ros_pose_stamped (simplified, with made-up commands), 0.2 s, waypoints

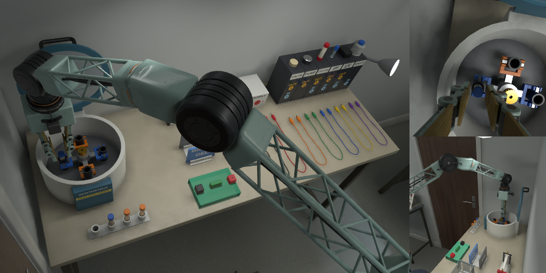R 802 672 994, -1 0 -100, 4 -100 0, 31. Base. Camera 95 651 1997, 50 -36 -79, -39 -91 16
pose: {position: {x: 0.8016, y: 0.6720, z: 0.9937}, orientation: {x: -1.000, y: -0.022, z: 0.003, w: 0.000}}
gripper: {position: 0.0312}
base: {forward: 0.0000, left: 0.0000, turn_left: 0.000}

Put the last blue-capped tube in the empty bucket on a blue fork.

pose: {position: {x: 0.8001, y: 0.6718, z: 1.0127}, orientation: {x: -1.000, y: -0.022, z: 0.002, w: 0.000}}
base: {forward: 0.0001, left: 0.0000, turn_left: 0.000}
